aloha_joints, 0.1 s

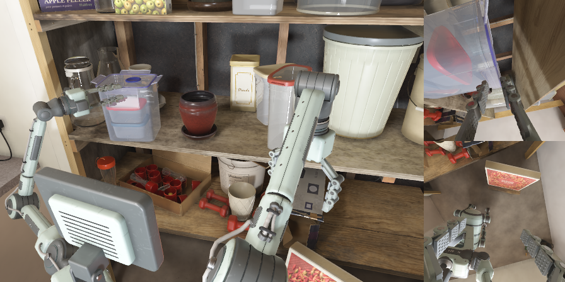R joints 165 17 -146 59 -25 115 -160, 466 -215 170, 0 0 -100, 0 -100 0, 116. L joints 138 99 -73 104 96 -63 -88, 440 527 221, 99 -10 1, -2 -2 100, 28. Torso joints 273. Camera -10 -456 591, 59 64 -49, 72 -69 -2
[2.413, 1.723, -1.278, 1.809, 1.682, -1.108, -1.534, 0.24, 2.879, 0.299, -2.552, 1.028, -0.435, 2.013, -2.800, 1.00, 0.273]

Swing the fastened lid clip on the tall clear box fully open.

[2.407, 1.756, -1.296, 1.839, 1.688, -1.046, -1.579, 0.13, 2.877, 0.297, -2.552, 1.025, -0.435, 2.014, -2.800, 1.00, 0.273]
